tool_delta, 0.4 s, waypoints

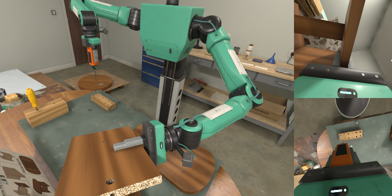R -294 293 875, 0 100 1, 76 1 -65, 42. L -51 322 258, -94 1 -35, -14 -92 36, 16. Base. Camera 772, 3 53 85, 100 -6 0

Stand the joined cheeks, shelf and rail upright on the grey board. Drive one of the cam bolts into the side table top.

R500499499500500500490 L390532499498501552484 B500500500
